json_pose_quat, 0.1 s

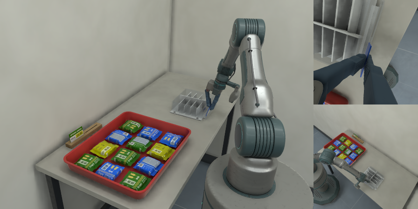R 384 -533 61, 21 3 -98, -97 -8 -21, 2. Base. Camera -74 763 770, 47 -75 -46, -84 -54 2
{"arm": {"position": [0.384, -0.533, 0.061], "rotation": [0.081, -0.732, 0.673, -0.067], "gripper": 0.002}, "base": [0.000, 0.000, 0.000]}

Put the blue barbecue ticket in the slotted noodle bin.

{"arm": {"position": [0.383, -0.533, 0.058], "gripper": 0.000}}
